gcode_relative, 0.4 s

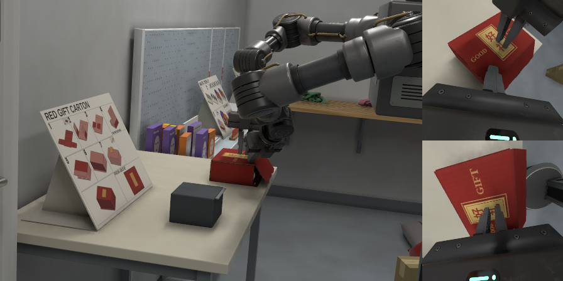R 494 -259 89, 0 0 -100, -100 2 0, 11. L 457 -182 85, 41 -61 -68, -83 -56 0, 0. Base. Camera 245 1699 506, 18 -96 -20, -98 -19 7

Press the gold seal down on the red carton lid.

T1 G91 G1 X9.9 Y-0.3 Z-10.0
